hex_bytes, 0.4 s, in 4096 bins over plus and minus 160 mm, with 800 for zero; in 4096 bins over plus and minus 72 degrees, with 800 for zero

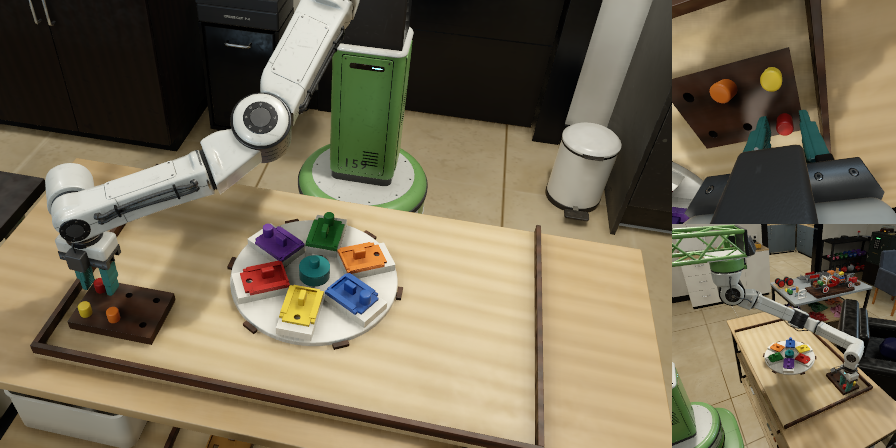R -418 934 847, 0 100 0, -96 0 26, 40. Base. Camera 986, 2 67 74, 100 -3 0

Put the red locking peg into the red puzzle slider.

8027FC81D800800800F9B800800800
